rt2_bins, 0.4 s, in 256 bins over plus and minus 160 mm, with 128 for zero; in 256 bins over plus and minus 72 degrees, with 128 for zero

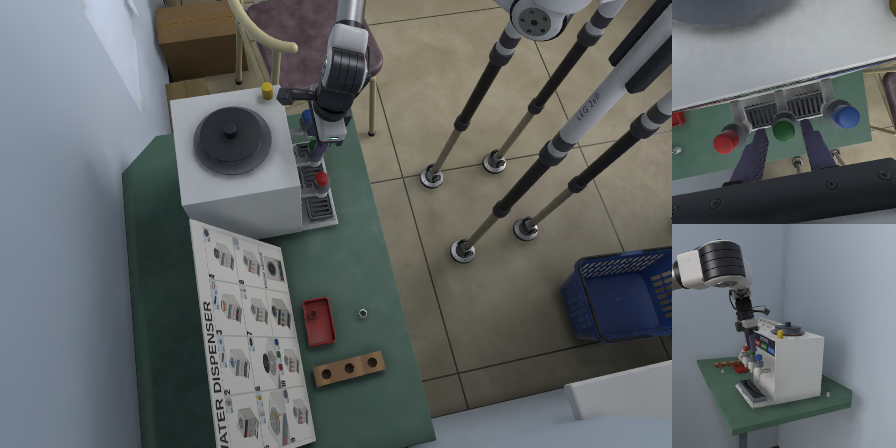R 709 61 209, 20 -3 -98, -10 -99 1, 40. Base. Camera 868 558 1121, -15 -32 -94, -95 30 5

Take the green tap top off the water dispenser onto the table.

0 128 128 117 128 128 128 163 128 128 128
